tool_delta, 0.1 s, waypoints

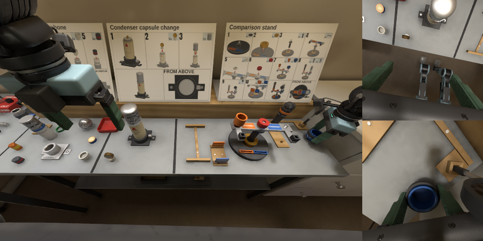R 579 432 296, -1 100 1, 52 -1 85, 57. L -195 204 169, 0 100 0, 100 0 -2, 110. Base. Head 1 49. Camera 466, 0 75 66, 100 0 0

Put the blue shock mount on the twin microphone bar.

R500500490500499500490 B500500500 E501500
